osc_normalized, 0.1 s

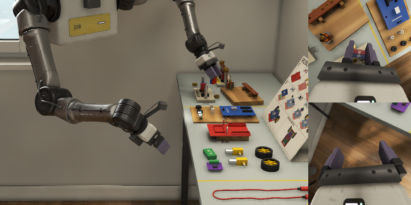R 596 -152 905, 6 66 -74, 99 -15 -5, 94. L 342 512 939, 63 9 -77, 13 -99 0, 29. Base. Camera 1554 -1152 1557, -65 68 -35, 72 69 0

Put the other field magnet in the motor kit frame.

[0.000, 0.000, 0.000, 0.000, 0.000, 0.000, -1.00, -0.013, -0.019, -0.012, 0.000, 0.000, -0.113, 0.99, 0.000, 0.000, 0.000]
